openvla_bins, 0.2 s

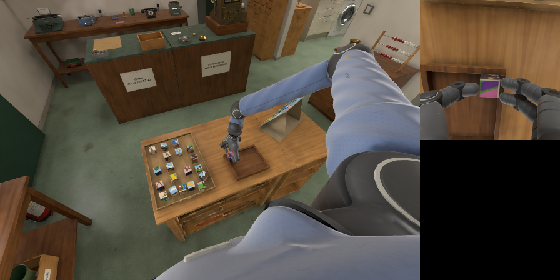R 132 94 1095, 0 63 78, -37 -72 59, 39, tips 0 -32 159, 15 30 160, -15 30 160. Base. Head -28 50. Camera 959, 0 -64 -77

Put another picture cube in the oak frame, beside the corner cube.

128 128 128 128 128 128 74 128 129 128 128 128 128 128 128 128 128 128 128 128 128
